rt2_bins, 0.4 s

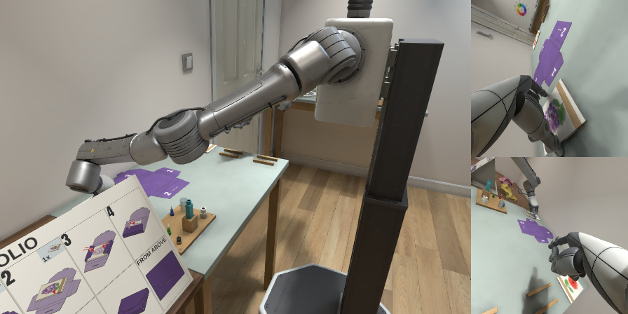R 492 -171 936, 17 17 -97, 68 69 24, 0, tips 27 86 102, 31 119 131, 5 43 70, -11 41 63. L 758 404 817, 51 1 -86, -8 100 -4, 73, tips 9 10 133, 16 -112 134, 6 -47 81, -11 -43 72. Base. Camera -36 1001 1398, 39 -82 -41, -90 -43 1

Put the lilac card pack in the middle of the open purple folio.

0 128 128 128 128 128 128 255 128 128 128 128 128 128 128 128 128 128 128 128 128 128 121 128 128 128 73 128 128 128 128 128 128 128 128 128 128 128 128 128 128 128
